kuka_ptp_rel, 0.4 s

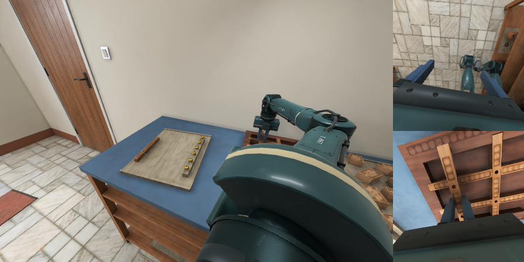R joints 93 111 -94 58 -90 89 27, 117 -777 66, 0 1 -100, -99 -16 0, 17. L joints 89 77 -73 137 101 -101 61, 300 280 148, 1 1 -100, 0 -100 -1, 110. Torso joints 295. Base. Head -57 30. Camera 78 -76 468, 47 -73 -50, -84 -54 0

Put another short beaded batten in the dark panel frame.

R: PTP_REL {A1 0.16, A2 -0.02, A3 -1.30, A4 -0.14, A5 0.58, A6 -0.99, A7 -0.12}
R: GRIP(8.9)
